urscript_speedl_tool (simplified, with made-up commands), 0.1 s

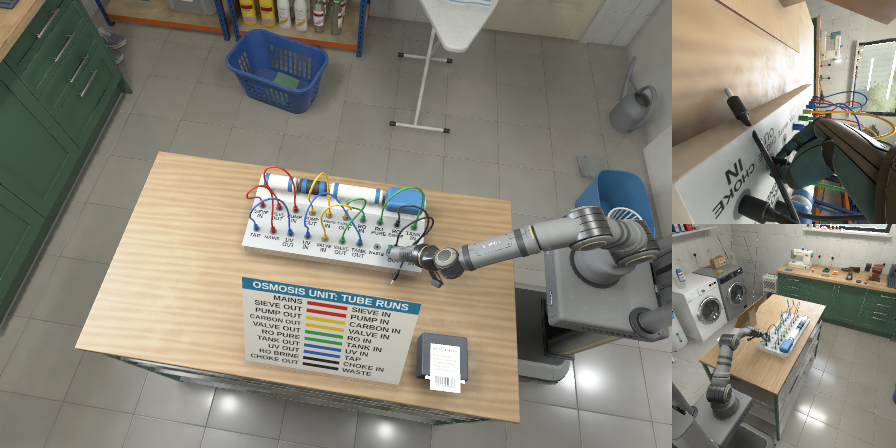R 201 1132 492, 0 79 62, -100 -1 1, 1, tips 11 30 104, 13 50 104, 5 37 53. Base. Camera 1191, 2 89 45, 100 -2 0

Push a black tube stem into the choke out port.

speedl(in_tool([-0.018, 0.003, -0.025, 0.00, 0.00, 0.00]), a=5)
rq_move(255)
set_thumb([0.000, 0.000, 0.000])
set_index([0.000, 0.000, 0.000])
set_middle([0.000, 0.000, 0.000])
set_base([0.000, 0.000, 0.00])
